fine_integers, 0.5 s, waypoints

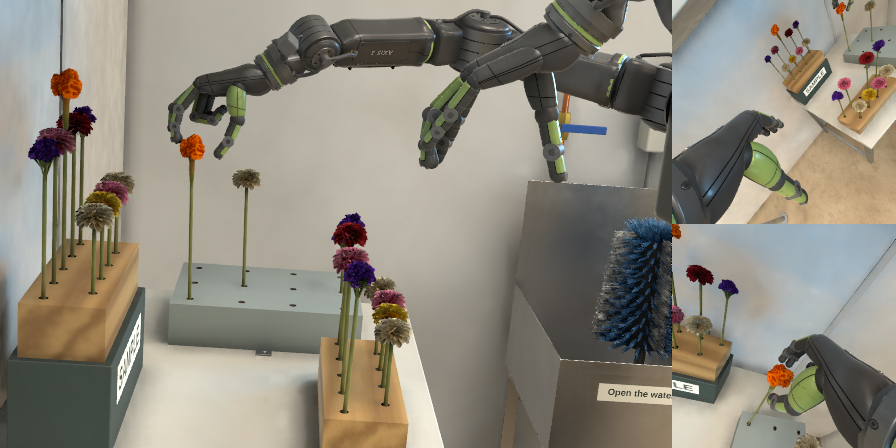R 752 -296 308, 32 16 -93, 90 -35 25, 51, tips 15 14 125, 24 80 126, 7 80 125, -10 40 66, -22 39 60. L 532 336 426, 0 0 -100, -87 50 0, 96, tips 15 12 123, 21 -106 124, 4 -106 125, -13 -107 122, -28 -104 102. Base. Camera 906 1318 631, -21 -94 -26, -98 20 8
75181,-29604,30850,24715,17625,5616,5088,1512,1397,12456,2361,7994,12588,658,7976,12549,-989,3996,6590,-2160,3860,5971,53212,33550,42639,15756,-27175,-5,9600,1508,1198,12309,2109,-10564,12424,397,-10618,12530,-1254,-10690,12154,-2814,-10437,10222,0,0,0

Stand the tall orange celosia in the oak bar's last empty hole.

75458,-29434,30151,24715,17613,5626,4792,1509,1650,12455,2361,7710,12533,659,7708,12549,-991,4002,6597,-2139,3856,5976,53194,33558,42649,15761,-27178,-13,9600,1507,1198,12309,2109,-10564,12424,397,-10618,12530,-1254,-10690,12154,-2814,-10437,10222,25,16,-2
